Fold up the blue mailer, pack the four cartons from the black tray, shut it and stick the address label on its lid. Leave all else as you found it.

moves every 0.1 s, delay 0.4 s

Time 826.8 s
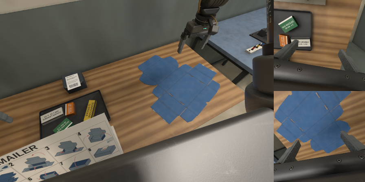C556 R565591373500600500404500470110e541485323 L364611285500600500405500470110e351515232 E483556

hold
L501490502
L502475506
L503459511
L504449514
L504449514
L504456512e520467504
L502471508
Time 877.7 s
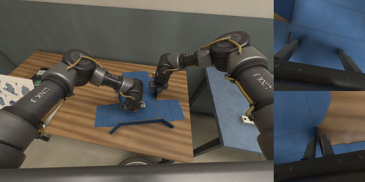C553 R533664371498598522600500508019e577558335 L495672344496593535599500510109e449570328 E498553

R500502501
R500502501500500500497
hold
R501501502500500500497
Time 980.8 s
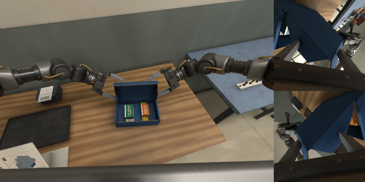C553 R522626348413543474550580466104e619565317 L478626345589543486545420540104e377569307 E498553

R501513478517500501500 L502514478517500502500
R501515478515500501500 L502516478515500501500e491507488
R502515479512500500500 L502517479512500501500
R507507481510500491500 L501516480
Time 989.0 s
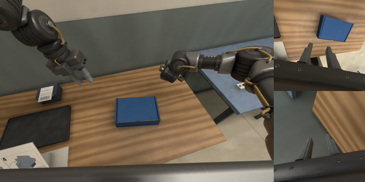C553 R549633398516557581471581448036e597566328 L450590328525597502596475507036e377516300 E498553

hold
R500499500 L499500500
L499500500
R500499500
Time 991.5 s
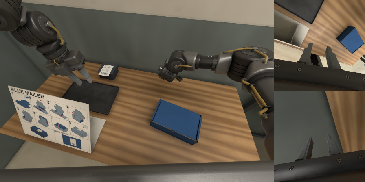C553 R548633399517557581471581449036e595567329 L449590328525597502596475507036e376517300 E498553

B500500565
R501500499 L501500499 B500500558
B500500551
B500500543
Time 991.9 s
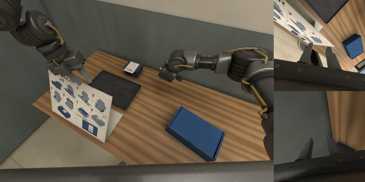C553 R548633399517557581471581449036e595567329 L449590328525597502596474507036e376517300 E498553

R502500500 B500500534
L502499501 B500500526
R502500500 B500500515
R502500500 L502500501
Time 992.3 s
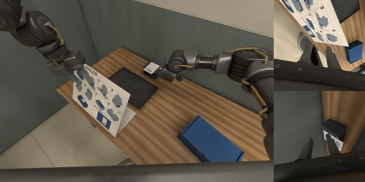C553 R548633398517557581471581449036e595567329 L449590328525597502596474507036e376517300 E498553

hold
hold
hold
hold
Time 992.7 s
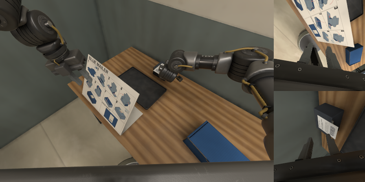C553 R548633399517557581471581449036e596567329 L450590328526597502596474507036e376516300 E498553

hold
R492514502506500498500
R485528503513500496500
R479542503518500495500
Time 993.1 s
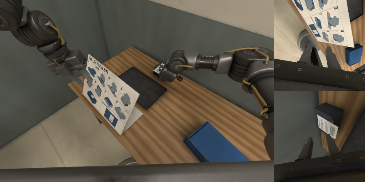C553 R548633398516557581471581449036e596567329 L450590328525597502596475507036e376517300 E498553

R478543506520500494500
R485535512516499495500
R493522519511499497500
R501513523506500499500e472508500
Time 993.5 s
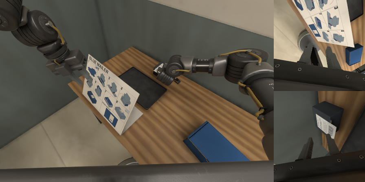C553 R546638399518550585473585455036e592570330 L450590328525597502597475507036e376517301 E498553

R504509522
R503505514501500500500
hold
hold
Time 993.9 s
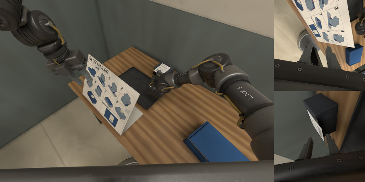C553 R540652404520530593478594475036e574577331 L450590328525597502596475507036e377516300 E498553

R500499500
hold
hold
hold
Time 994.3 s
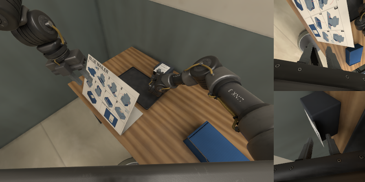C553 R541654410520527594479595477036e568579331 L450590328525597502596475507036e376516300 E498553

R501500500
hold
R501500499
hold
hold
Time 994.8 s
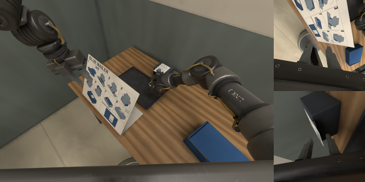C553 R541654410520527594479595477036e568579331 L450590328525597502596475507036e376516300 E498553

hold
R500500500500500500464
hold
hold
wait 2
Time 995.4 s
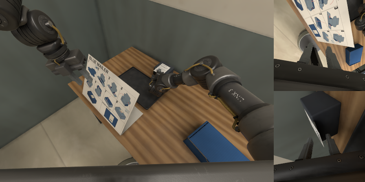C553 R541654410520527594479595477036e568579331 L450590328525597502596475507036e376516300 E498553

R500502500500500500500
R497500498
R494489495
R490472491
